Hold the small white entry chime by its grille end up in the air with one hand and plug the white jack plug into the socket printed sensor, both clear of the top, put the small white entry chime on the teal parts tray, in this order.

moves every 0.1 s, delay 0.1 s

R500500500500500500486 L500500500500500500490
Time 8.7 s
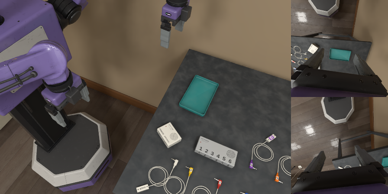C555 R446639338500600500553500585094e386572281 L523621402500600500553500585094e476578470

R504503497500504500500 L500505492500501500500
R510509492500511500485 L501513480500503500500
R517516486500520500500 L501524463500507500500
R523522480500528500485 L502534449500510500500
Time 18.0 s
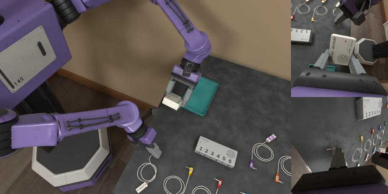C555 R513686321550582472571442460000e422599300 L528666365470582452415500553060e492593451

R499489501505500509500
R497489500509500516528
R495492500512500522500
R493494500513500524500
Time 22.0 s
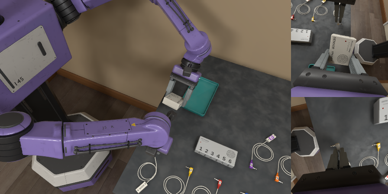C555 R512679325512597522589499454009e424611300 L528666365470582452415500553060e492593451

R527472512531514482500 L495501490500506500500
R531475513531514481500 L491502484500511500500e505507483
R532477513530514479500 L489503480500513500500
R531479516529515478500 L489503480500513500500
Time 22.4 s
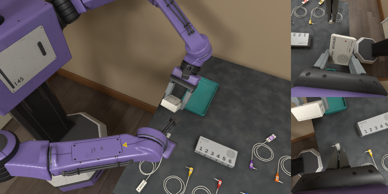C555 R520671329532583545582500443009e420614293 L526666362466582454419500559060e493593448

R526481519526514478500 L491503483500511500500
R516486520519511483500e486522485 L493501488500508500500
R505492519512507490500 L495501493500505500500
R499497516
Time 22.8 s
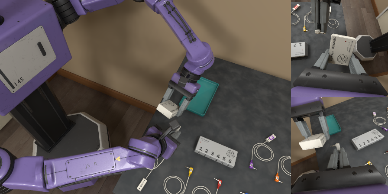C555 R528666335555559558573500431009e415624287 L524667357461582459427500568060e494596441

R496500512
R497501508
hold
hold
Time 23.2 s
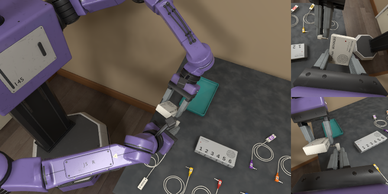C555 R527666338557557559572500431009e415624286 L523667356461582459428500569060e494596441

hold
R499499501
hold
hold
R500500500
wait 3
R500500502501499499500
R501501503501499498500
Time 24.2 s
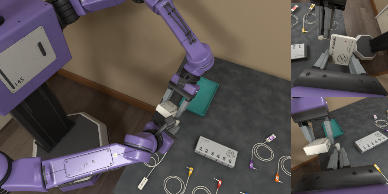C555 R527666339557557559572500431009e415624286 L523667356461582459428500569060e494596441

R500501504
R498501504
R496500504
R495500504
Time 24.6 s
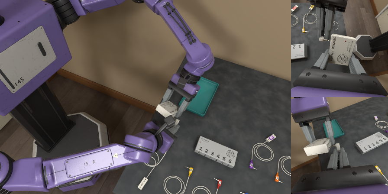C555 R527666340557556560573500431009e414625286 L523667356461582459428500569060e494596441

R494500505500499499500
R494500506499499499500
R494500507499498498500
R493499508498498498500 L501499499
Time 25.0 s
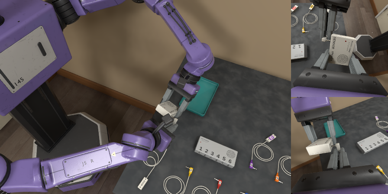C555 R525666341558556560573499431009e413625285 L523668357460582459428500569060e494596441

R493499508498497498500
R493498508498498498500
R493498509498498498500 L501499498500499500500
R492499510
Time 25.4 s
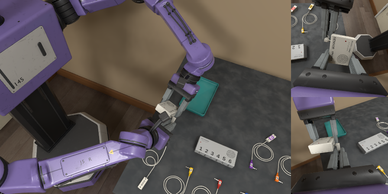C555 R524666342558556559573496432009e412624284 L523667357460582459429500570060e494596441

R492499510499497498500
R492498511
hold
hold
